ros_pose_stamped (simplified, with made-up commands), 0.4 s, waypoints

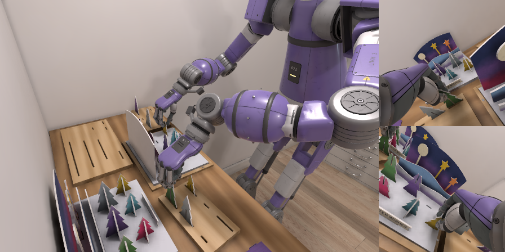R 468 -194 869, 10 -5 -99, 98 16 9, 10, tips 15 34 125, 23 59 126, 6 59 126, -11 42 58. L 562 153 898, 8 2 -100, -96 -26 -9, 0, tips 15 -39 124, 24 -53 125, 6 -54 125, -10 -40 65. Base. Camera 697 573 1337, -35 -78 -52, -92 39 3
right_pose: {position: {x: 0.4676, y: -0.1941, z: 0.8687}, orientation: {x: 0.648, y: 0.759, z: 0.014, w: 0.053}}
right_gripper: {position: 0.0099}
right_thumb: {thumb_x: 0.0153, thumb_y: 0.0345, thumb_z: 0.1249}
right_index: {index_x: 0.0234, index_y: 0.0594, index_z: 0.1260}
right_middle: {middle_x: 0.0062, middle_y: 0.0593, middle_z: 0.1257}
right_ring: {ring_x: -0.0107, ring_y: 0.0424, ring_z: 0.0577}
left_pose: {position: {x: 0.5618, y: 0.1530, z: 0.8978}, orientation: {x: -0.794, y: 0.607, z: -0.027, w: 0.033}}
left_gripper: {position: 0.0000}
left_thumb: {thumb_x: 0.0149, thumb_y: -0.0386, thumb_z: 0.1242}
left_index: {index_x: 0.0236, index_y: -0.0526, index_z: 0.1254}
left_middle: {middle_x: 0.0062, middle_y: -0.0536, middle_z: 0.1249}
left_ring: {ring_x: -0.0100, ring_y: -0.0401, ring_z: 0.0654}
base: {forward: 0.0000, left: 0.0000, turn_left: 0.000}

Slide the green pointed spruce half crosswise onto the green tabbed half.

right_pose: {position: {x: 0.4839, y: -0.2243, z: 0.9138}, orientation: {x: 0.649, y: 0.759, z: 0.022, w: 0.045}}
right_gripper: {position: 0.0126}
right_thumb: {thumb_x: 0.0154, thumb_y: 0.0331, thumb_z: 0.1249}
right_index: {index_x: 0.0235, index_y: 0.0608, index_z: 0.1250}
right_middle: {middle_x: 0.0062, middle_y: 0.0611, middle_z: 0.1250}
right_ring: {ring_x: -0.0097, ring_y: 0.0413, ring_z: 0.0647}
left_pose: {position: {x: 0.5544, y: 0.1392, z: 0.9276}, orientation: {x: -0.723, y: 0.689, z: -0.029, w: 0.027}}
left_thumb: {thumb_x: 0.0169, thumb_y: -0.0516, thumb_z: 0.1192}
left_index: {index_x: 0.0218, index_y: -0.0455, index_z: 0.1223}
left_middle: {middle_x: 0.0057, middle_y: -0.0479, middle_z: 0.1218}
left_ring: {ring_x: -0.0100, ring_y: -0.0401, ring_z: 0.0602}
base: {forward: 0.0002, left: 0.0001, turn_left: 0.000}
